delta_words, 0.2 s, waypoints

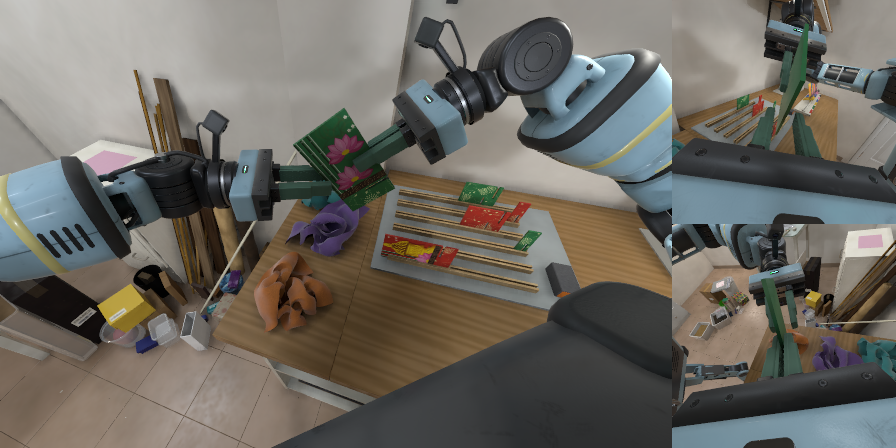R 38 198 310, -83 55 -10, -12 0 99, 3. L -21 230 303, 99 5 12, 12 0 -99, 26. Base. Camera 511, 0 73 68, 100 0 0

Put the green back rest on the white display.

R right 0 close 3 L right 19 down 1 away 2 tipaway 0 B500500500
